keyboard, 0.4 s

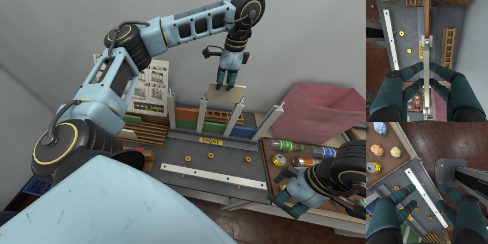R 285 424 66, 0 100 0, -65 0 -76, 42, tips 18 -29 131, 19 29 131, -19 29 131, -19 -29 131. L 150 303 406, 0 100 0, 19 0 98, 5, tips 19 10 130, 19 -12 130, -19 -11 130, -19 10 130. Base. Head 41 52. Camera 662, 0 79 61, 100 0 0

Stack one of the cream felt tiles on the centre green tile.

L> f14 x5
